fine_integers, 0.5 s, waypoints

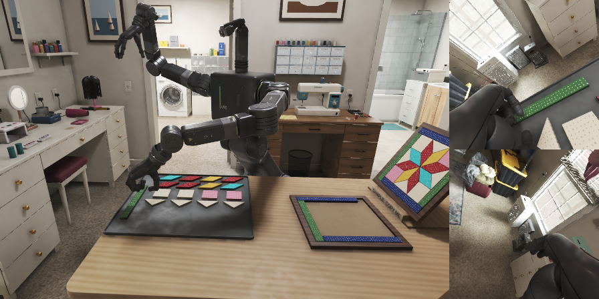R 344 -395 474, 0 0 -100, 100 0 0, 96, tips 15 -12 123, 21 106 124, 4 106 125, -13 107 122, -28 104 102. L 637 107 55, -1 -1 -100, -72 69 0, 14, tips 17 -26 106, 17 -67 108, 7 -44 74, -10 -40 66, -21 -39 60. Base. Camera 1059 851 514, -69 -63 -35, -67 74 1
34430,-39451,47352,-22199,-22200,7,9600,1494,-1203,12306,2112,10564,12424,395,10633,12532,-1255,10668,12163,-2815,10435,10223,63742,10716,5457,12257,-28775,61,1440,1709,-2621,10645,1710,-6732,10826,653,-4389,7395,-986,-3988,6595,-2103,-3900,5968,0,0,0

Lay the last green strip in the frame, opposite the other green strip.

34420,-39457,47356,-22196,-22198,1,9600,1492,-1200,12307,2112,10562,12425,393,10631,12533,-1256,10666,12164,-2816,10434,10224,65861,6464,2775,10846,-29493,8,1353,1707,-2616,10645,1732,-6689,10819,653,-4391,7382,-992,-3978,6588,-2076,-3905,5980,-10,7,1
